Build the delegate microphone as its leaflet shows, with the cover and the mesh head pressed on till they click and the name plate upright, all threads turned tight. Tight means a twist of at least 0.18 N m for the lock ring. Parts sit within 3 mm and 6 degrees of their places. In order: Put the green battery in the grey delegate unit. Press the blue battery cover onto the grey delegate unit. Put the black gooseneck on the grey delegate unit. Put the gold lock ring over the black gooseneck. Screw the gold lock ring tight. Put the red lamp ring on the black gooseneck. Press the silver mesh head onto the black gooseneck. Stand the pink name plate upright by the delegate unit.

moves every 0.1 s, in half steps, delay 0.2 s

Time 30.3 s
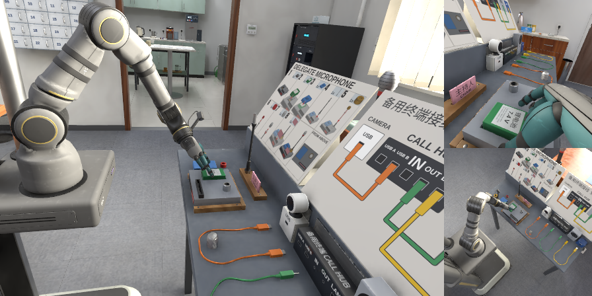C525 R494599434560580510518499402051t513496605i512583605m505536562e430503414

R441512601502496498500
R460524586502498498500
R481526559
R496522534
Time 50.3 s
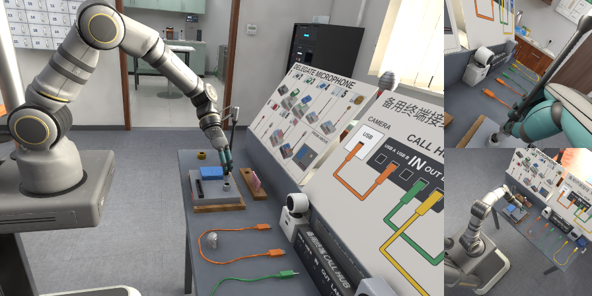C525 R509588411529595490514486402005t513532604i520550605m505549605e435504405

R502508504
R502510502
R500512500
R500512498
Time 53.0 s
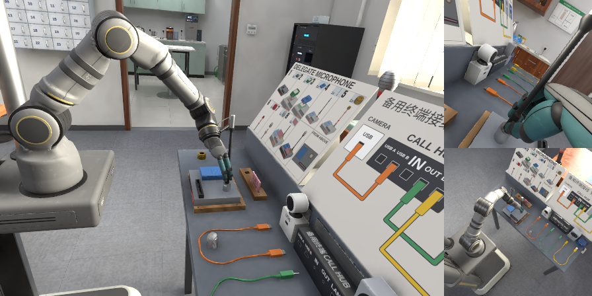C525 R509595412532593483513478403006t513531605i520551605m505549606e440508408

R502500498t500498500i500502500m500503500
Rt500492500i500507500m500507500
Rt500487500i500512500m500512500
Rt500483500i500516500m500515500
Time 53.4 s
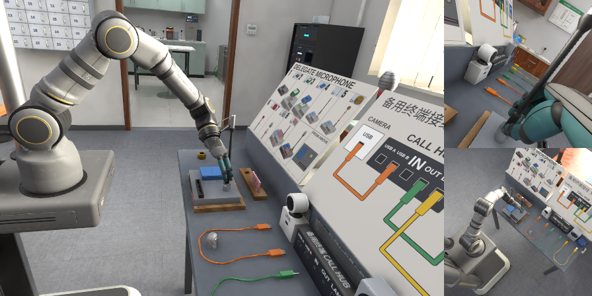C525 R509595412532593483513478403014t513528605i520555605m505553605e440508408

Rt500485500i500513500m500513500
Ri500507500
Ri500501500
hold
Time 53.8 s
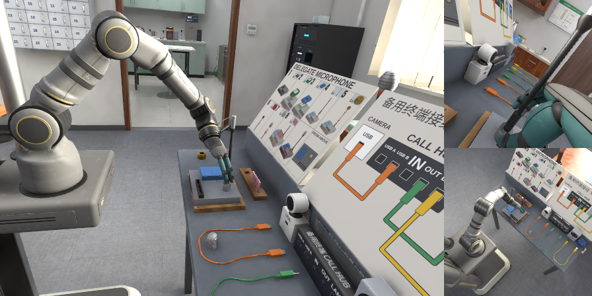C525 R510595412532593483513478403047t513511605i520571606m505569606e440508408

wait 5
R494498498
R476494495
R454490500
R433486517504494496500
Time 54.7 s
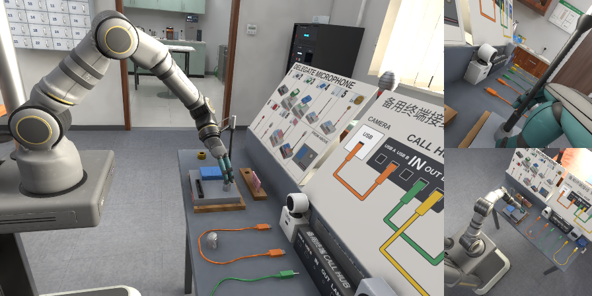C525 R509595412532593483513478403049t513509605i520570606m505570606e440508408

R422482542510486490500
R428482574517478483500
R437486597521472479500
R443496611525468477500
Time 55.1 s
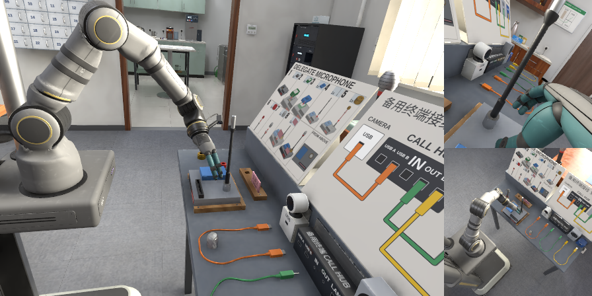C525 R499593417537592489518481403049t513509605i520570606m505570606e432502408

R442506617525466477500
R440516621527466477500
R438522625525466477500
R438526627525468477500
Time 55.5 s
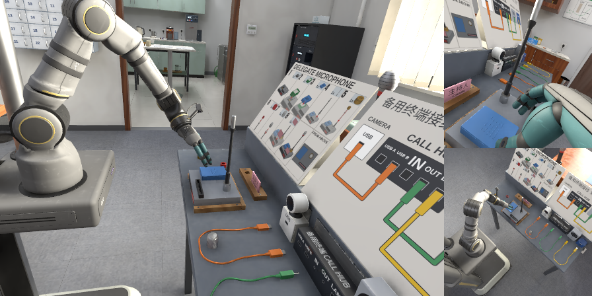C525 R490592434549587507532490406049t513509605i520570606m505570606e426500410

R438528627525468477500
R444528625525468479500
R454528616523470479500
R471528596519476483500
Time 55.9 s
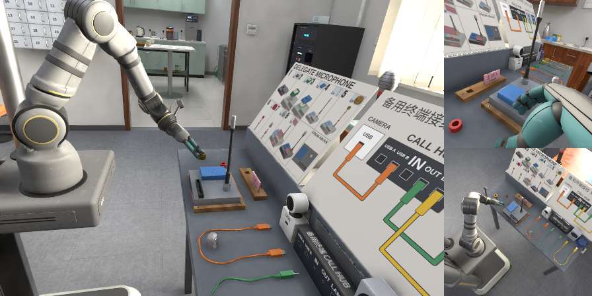C525 R482596454556579526546496411049t513509605i520570606m505570606e426502417

R486526573513484487500
R498522546508490494500
R505516528
hold
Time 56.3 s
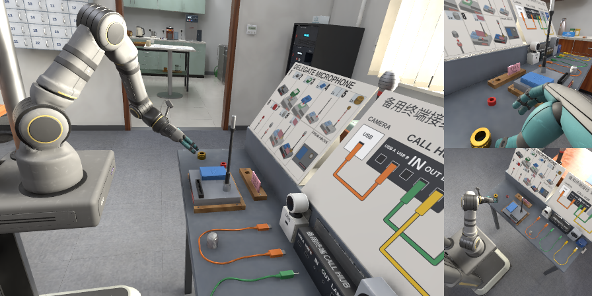C525 R478600468559572538555499416049t513509605i520570606m505570606e428507423

R504504504502498500500
hold
hold
hold
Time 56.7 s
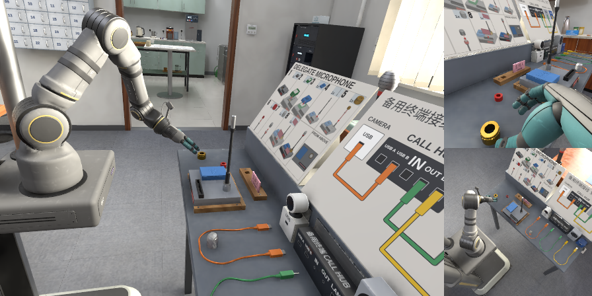C525 R479601469558571539556500417049t513509605i520570606m505570606e429508425

R514514507t500503500i500497500m500497500
R527530517t500504500i500498500
R539542524t500502500
R543548526t500503499i500498499m500498499
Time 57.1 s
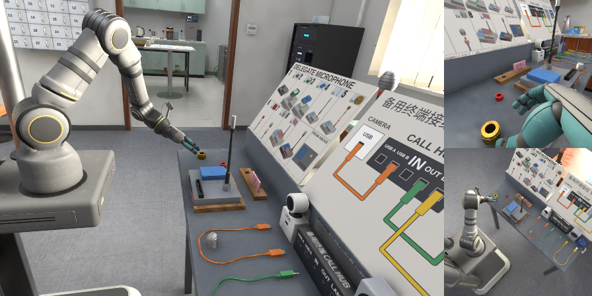C525 R480603470558571540556500417045t513511605i520568606m505568606e430509426

R539544524t499500500i500499500m500500499
R533536520502500498500
R523524513m500501500
hold
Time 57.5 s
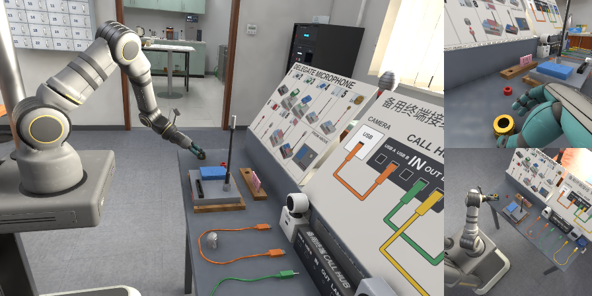C525 R486610474558571539556500417043t513512605i520567605m505567605e435516430

hold
hold
hold
Rt500503500i500497500m500498501
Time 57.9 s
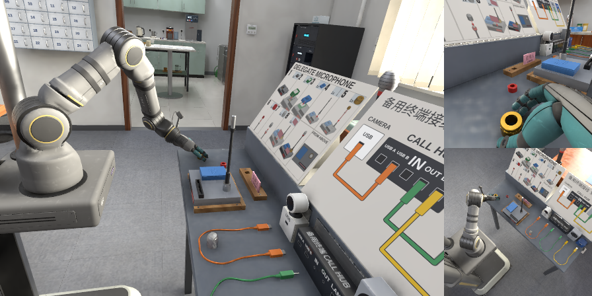C525 R487611475559570540556500417043t512512605i520567606m505567605e436518431

Rt500505500i500495500m500496501
Rt500505500i500495500m500495501
Rt500505500i500494500m500494500
Rt500505500i500494500m500494500
Rt500505500i500494500m500494500
Rt500503500i500494500m500494500
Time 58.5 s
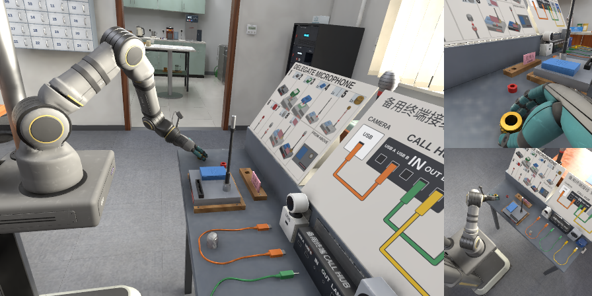C525 R487611475559570540556500417032t513517605i520560606m505562606e436518431

Rt500502499i500498499m500498499
Rt501509498i499496499m500497498
Rt501516496i499494498m500495497
R500496498t501517496i499493498m500494498
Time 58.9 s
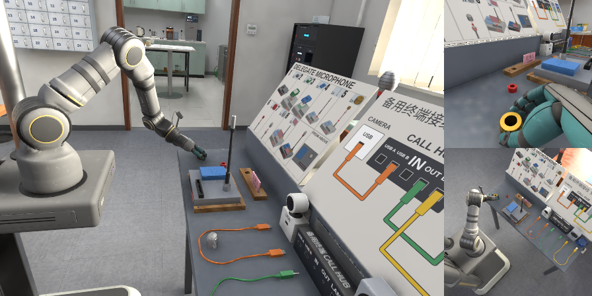C525 R487611475559570540556500417028t513518605i520557606m505558605e436518431

R500486498t501513497
R500470496
R503444484500504500500
R504422466500508500500
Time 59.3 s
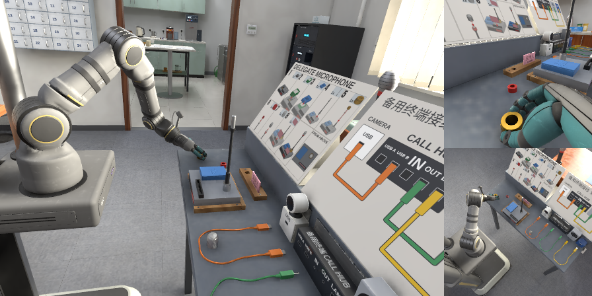C525 R487610475559570540556500417026t512520604i520557605m506558605e436517430

R507404438500516500500
R508396414500522500500
R509394397500528500500t502514497
R509394391500530502500t502516496i499493498m499493498
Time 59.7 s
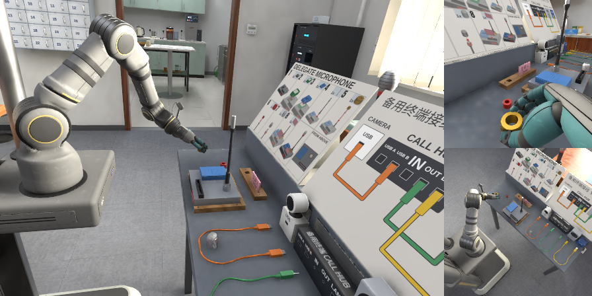C525 R488598468561570536551500414026t512520604i520557605m506558605e431508423

R509392387500532500500t502517495i499492498m499492497
R510392385500532500500
R510392385498532500500
R510392385498532500500
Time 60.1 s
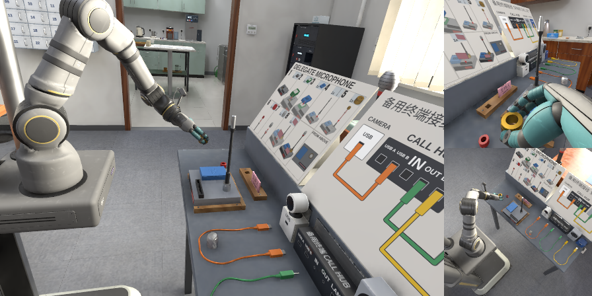C525 R489582452566570527538500407025t513520604i520557605m505558605e420498411

R510394385500532500500
R510392385500532500500
R510394385500530500500
R511394387500530500500
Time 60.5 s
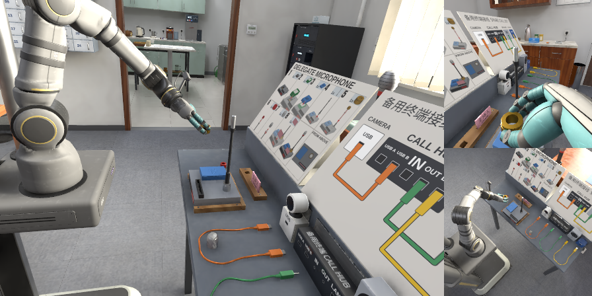C525 R491566435569570516522500403025t513520604i521557605m505558605e407493402

R517400393500528500500
R525408403500528500500
R536426422500522500500
R543446444498516500500
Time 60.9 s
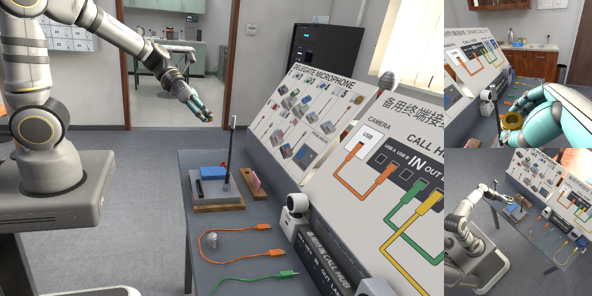C525 R493551418571570506508500400025t513520604i521557605m505558605e398492397

R542468466498510500500t500516496i498491498
R535484480
R524492491
hold
